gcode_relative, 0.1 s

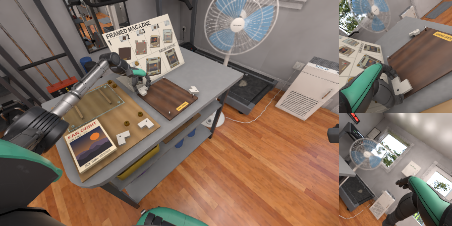R 524 -323 1003, 66 -14 -74, 75 -3 67, 96, tips 15 -12 123, 21 106 124, 4 106 125, -13 107 122, -28 104 102. L 620 370 838, -1 0 -100, -90 44 1, 46, tips 15 -16 124, 24 -77 125, 6 -77 125, -10 -43 56, -22 -42 51. Base. Head 19 42. Camera 131 28 1296, 61 25 -75, 33 -94 -4

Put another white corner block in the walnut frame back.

T2 G91 G1 X0.1 Y0.0 Z-3.8 A0.0 B0.0 C0.0 S31.5
